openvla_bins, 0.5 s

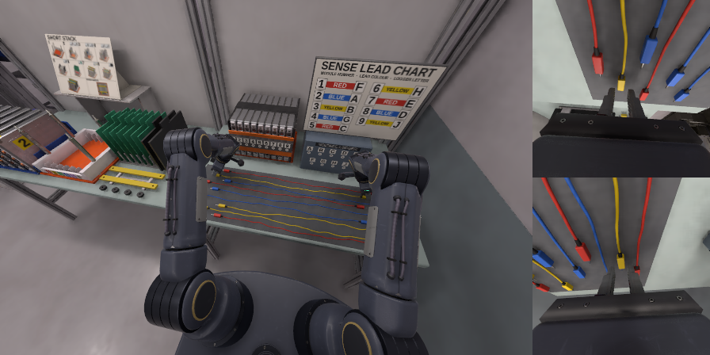R 473 79 825, 47 64 61, 20 -75 63, 22. L -262 -30 916, -47 49 73, -20 75 -63, 22. Base. Camera 717, 0 -64 -77

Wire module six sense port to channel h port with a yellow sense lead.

128 136 138 128 128 128 52 128 137 138 127 127 127 53 128 128 128
